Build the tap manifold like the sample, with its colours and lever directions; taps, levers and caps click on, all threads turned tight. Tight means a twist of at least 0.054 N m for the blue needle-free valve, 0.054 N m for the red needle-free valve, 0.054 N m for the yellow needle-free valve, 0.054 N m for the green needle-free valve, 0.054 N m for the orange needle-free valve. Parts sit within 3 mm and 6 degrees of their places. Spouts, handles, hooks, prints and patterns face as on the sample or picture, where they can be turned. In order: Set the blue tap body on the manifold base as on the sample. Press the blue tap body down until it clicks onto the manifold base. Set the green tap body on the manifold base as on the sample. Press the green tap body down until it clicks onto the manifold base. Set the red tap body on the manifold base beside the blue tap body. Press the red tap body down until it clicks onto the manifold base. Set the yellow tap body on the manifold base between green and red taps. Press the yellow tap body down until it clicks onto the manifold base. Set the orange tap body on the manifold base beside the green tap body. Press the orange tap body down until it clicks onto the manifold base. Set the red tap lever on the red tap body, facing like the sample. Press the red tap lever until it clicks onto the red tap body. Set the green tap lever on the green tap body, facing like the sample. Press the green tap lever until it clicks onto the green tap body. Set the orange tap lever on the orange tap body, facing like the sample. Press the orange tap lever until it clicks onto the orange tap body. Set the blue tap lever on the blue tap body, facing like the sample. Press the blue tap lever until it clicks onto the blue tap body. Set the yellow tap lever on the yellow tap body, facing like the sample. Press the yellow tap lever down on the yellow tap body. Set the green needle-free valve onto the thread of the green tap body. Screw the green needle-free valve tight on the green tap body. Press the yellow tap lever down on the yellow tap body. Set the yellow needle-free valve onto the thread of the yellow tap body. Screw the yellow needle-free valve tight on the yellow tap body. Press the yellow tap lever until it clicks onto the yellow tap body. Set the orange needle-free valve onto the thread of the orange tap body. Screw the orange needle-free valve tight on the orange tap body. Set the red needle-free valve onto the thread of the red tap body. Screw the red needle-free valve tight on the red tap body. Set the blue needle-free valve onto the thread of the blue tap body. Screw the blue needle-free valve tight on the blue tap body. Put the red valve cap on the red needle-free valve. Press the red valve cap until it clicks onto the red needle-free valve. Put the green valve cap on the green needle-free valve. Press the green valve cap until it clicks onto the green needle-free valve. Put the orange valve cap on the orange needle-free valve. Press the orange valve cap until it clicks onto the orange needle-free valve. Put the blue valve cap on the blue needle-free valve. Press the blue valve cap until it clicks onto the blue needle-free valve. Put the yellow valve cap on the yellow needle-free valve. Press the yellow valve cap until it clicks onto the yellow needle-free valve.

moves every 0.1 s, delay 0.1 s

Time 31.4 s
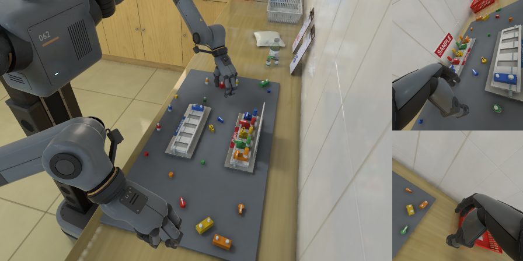C544 R486630310500600500593500463060t517509623i527585625m506585625r487540566e377611323 L536668483499600499442500581060t517492623i527415625m506415625r487460567e466568548

L535503526500468500500e501517503
L539503528500466500500e504515500
L542504529501464499500
L543505529501462499500
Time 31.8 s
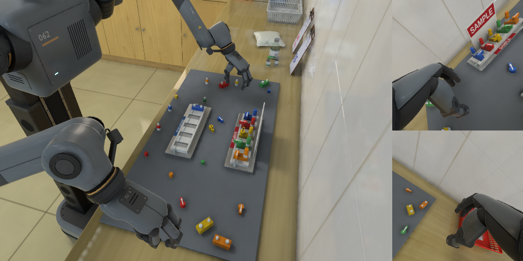C544 R486630310500600500593500463060t517509623i527585625m506585625r487540566e377611323 L552668494499600498411500545060t517492623i527415625m506415625r487460567e466573549

L543506530501462499500
L543508530501462499500
L543509529501463500500
L541510528501464500500
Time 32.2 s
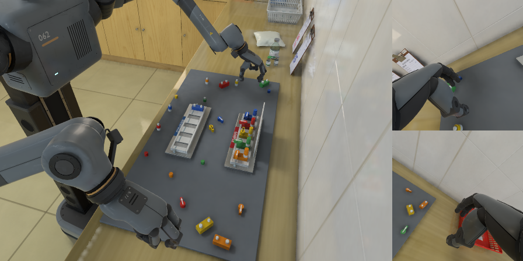C544 R486630310500600500593500463060t517509623i527585625m506585625r487540566e377611323 L570671507500600498401499490060t517492623i527415625m506415625r487460567e474582544

L539511526501467499500
L529509519501475499500
L517506510501484500500e514511475
L508503505501492500500e508505485
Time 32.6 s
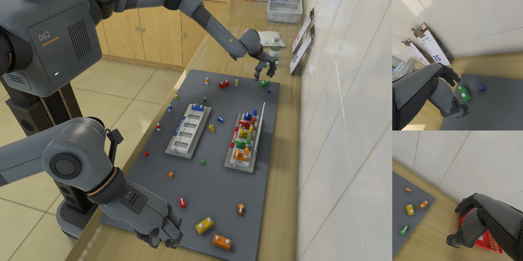C544 R486630310500600500593500463060t517509623i527585625m506585625r487540566e377611323 L586676518500600497416498446060t517492623i527415625m506415625r487460567e483592531

hold
hold
hold
L500503501501500500500
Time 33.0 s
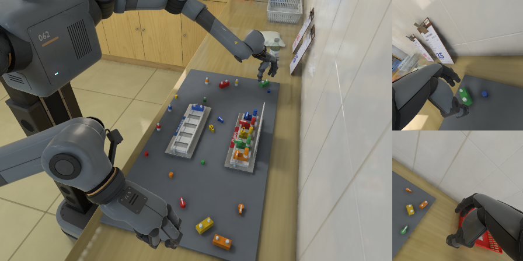C544 R486630310500600500593500463060t517509623i527585625m506585625r487540566e377611323 L588676519500600498420499440060t517492623i527415625m506415625r487460567e485593527

L501506501
L502510501
L501513501
L500513501
